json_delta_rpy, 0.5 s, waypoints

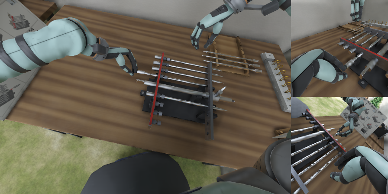R 498 -317 145, -19 -6 -98, 23 97 -10, 17, tips 13 25 104, 17 54 106, 4 54 106. L 486 -68 74, -50 -40 -77, -69 72 8, 3, tips 13 -32 105, 18 -47 105, 3 -47 105. Base. Camera 213 -22 413, 43 -17 -89, -24 -97 7

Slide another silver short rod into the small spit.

{"right": {"position": {"x": -0.1, "y": 0.0, "z": 0.0}, "grip": 0.22, "thumb": {"thumb_x": 0.2, "thumb_y": -0.1, "thumb_z": 0.0}, "index": {"index_x": 0.0, "index_y": 0.1, "index_z": 0.0}, "middle": {"middle_x": 0.0, "middle_y": 0.1, "middle_z": 0.0}}, "left": {"position": {"x": -5.9, "y": -13.6, "z": 0.2}, "rotation": {"roll": -0.1, "pitch": 0.0, "yaw": 0.0}, "thumb": {"thumb_x": 0.8, "thumb_y": 0.0, "thumb_z": 0.0}, "index": {"index_x": -0.5, "index_y": -0.2, "index_z": 0.0}, "middle": {"middle_x": -0.1, "middle_y": 0.7, "middle_z": 0.4}}}
